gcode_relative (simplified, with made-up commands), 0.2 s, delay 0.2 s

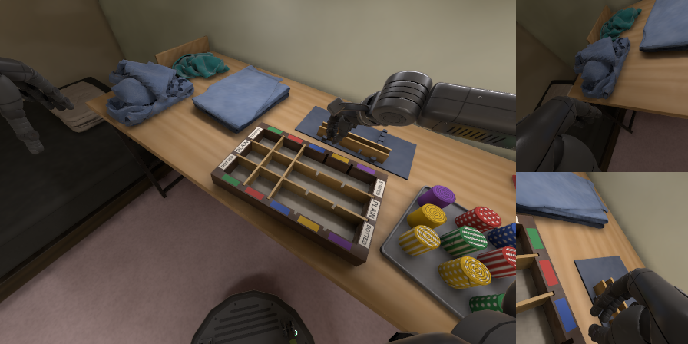R 518 -323 96, 5 0 -100, 99 -12 5, 8, tips 15 35 125, 23 58 126, 6 58 125, -10 40 66, -21 39 60. L 497 284 237, 0 0 -100, -100 0 0, 96, tips 15 12 123, 21 -106 124, 4 -106 125, -13 -107 122, -28 -104 102. Base. Head -11 43. Camera 154 -16 466, 59 -14 -79, -19 -98 3

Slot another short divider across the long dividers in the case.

T1 G91 G1 X8.2 Y-20.1 Z0.2 A-0.4 B-0.2 C-7.5 S7.3
